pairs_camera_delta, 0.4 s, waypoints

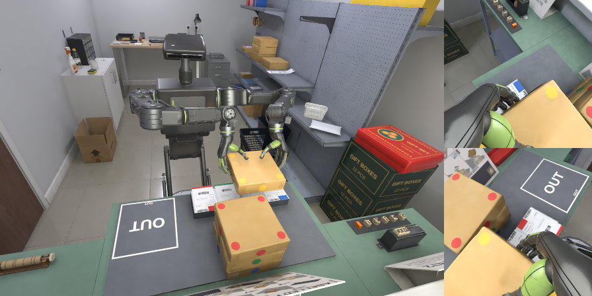R 66 72 943, 63 73 28, -74 67 -6, 81, tips 15 0 125, 21 95 125, 4 96 125, -12 94 121, -27 96 107. L 213 62 973, -56 83 0, -79 -54 -29, 81, tips 15 1 124, 21 -95 125, 4 -96 125, -13 -94 121, -27 -96 107. Base. Camera 1612, 6 -82 -57

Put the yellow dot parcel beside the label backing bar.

R: position x=+8 y=+63 z=+53 rotation rx=+0.6 ry=+0.4 rz=-2.6 grip=-14 thumb thumb_x=+0 thumb_y=+0 thumb_z=+0 index index_x=+0 index_y=-19 index_z=+2 middle middle_x=+0 middle_y=-20 middle_z=-1 ring ring_x=+0 ring_y=-4 ring_z=+1 little little_x=+0 little_y=+0 little_z=+0 | L: position x=-16 y=+67 z=+46 rotation rx=-0.8 ry=+0.1 rz=+2.5 grip=-16 thumb thumb_x=+0 thumb_y=+0 thumb_z=+0 index index_x=+0 index_y=+20 index_z=+0 middle middle_x=+1 middle_y=+21 middle_z=-2 ring ring_x=+0 ring_y=+5 ring_z=+1 little little_x=+0 little_y=+0 little_z=+0 | base forward=+0 left=+0 turn_left=+0.0
